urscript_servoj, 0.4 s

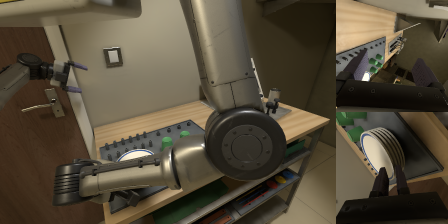R joints -17 22 -94 96 -63 -89 19, -2 -54 86, 71 -5 -70, -70 5 -71, 18. L joints -33 0 25 136 69 -72 21, 277 248 310, 65 -61 -45, 24 -39 89, 94. Torso joints 622. Base. Camera -296 -303 474, 86 25 -45, 25 -97 -6
servoj([-0.2931, 0.3896, -1.6483, 1.6740, -1.0952, -1.5534, 0.3399]) # right
rq_move(206) # right
servoj([-0.5776, -0.0011, 0.4420, 2.3775, 1.2039, -1.2635, 0.3654]) # left
rq_move(0) # left
set_torso([0.622])
set_base([0.000, 0.000, 0.0000])

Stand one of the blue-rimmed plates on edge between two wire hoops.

servoj([-0.2730, 0.3805, -1.6286, 1.6387, -1.0717, -1.5208, 0.3548]) # right
set_base([0.000, 0.000, 0.0001])
